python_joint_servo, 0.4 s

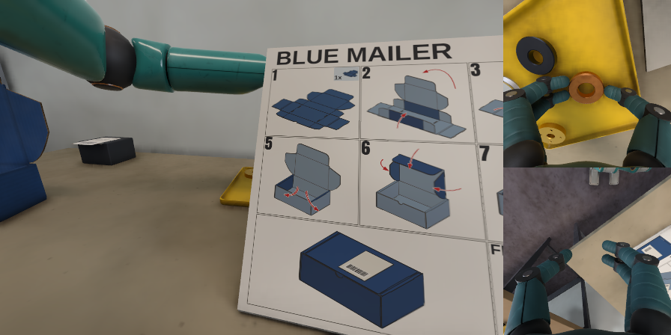R joints 74 104 -41 130 111 -81 -42, 367 -304 943, 0 13 -99, -1 99 13, 44, tips 0 -31 145, 12 30 147, -12 30 146. L joints 68 73 -48 102 79 -87 50, 496 325 789, 1 2 -100, -99 -13 -1, 47, tips 0 32 133, 12 -31 135, -12 -32 135. Torso joints 409. Base. Head 46 18. Camera 164 67 981, 66 68 -31, 72 -70 0
right.servo_j([1.287, 1.823, -0.722, 2.264, 1.932, -1.419, -0.729])
right.gripper.move(0.044)
right.move_thumb(0.000, -0.031, 0.145)
right.move_index(0.012, 0.030, 0.147)
right.move_middle(-0.012, 0.030, 0.146)
left.servo_j([1.185, 1.281, -0.833, 1.776, 1.375, -1.520, 0.874])
left.gripper.move(0.047)
left.move_thumb(0.000, 0.032, 0.133)
left.move_index(0.012, -0.031, 0.135)
left.move_middle(-0.012, -0.032, 0.135)
torso.move(0.409)
base.move(0.000, 0.000, 0.000)
head.move(0.799, 0.313)

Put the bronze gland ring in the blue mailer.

right.servo_j([1.289, 1.820, -0.721, 2.262, 1.931, -1.422, -0.727])
right.move_middle(-0.012, 0.029, 0.147)
left.servo_j([1.181, 1.275, -0.837, 1.770, 1.369, -1.516, 0.872])
left.gripper.move(0.061)
left.move_thumb(0.000, 0.039, 0.135)
left.move_index(0.012, -0.038, 0.136)
left.move_middle(-0.012, -0.037, 0.136)
